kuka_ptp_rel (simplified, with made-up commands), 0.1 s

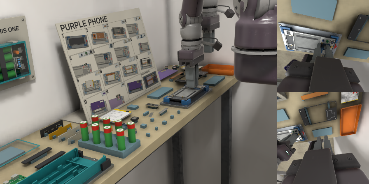R joints 12 16 26 114 0 24 -12, 370 -257 126, -1 0 -100, 0 -100 0, 12. L joints -43 43 21 91 0 25 43, 364 -94 39, 0 0 -100, 1 -100 0, 17. Torso joints 777. Base. Camera -137 954 394, 54 -78 -31, -83 -55 -7

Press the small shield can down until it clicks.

L: PTP_REL {A1 -0.01, A2 0.29, A3 0.07, A4 -0.19, A5 0.00, A6 -0.17, A7 0.01}
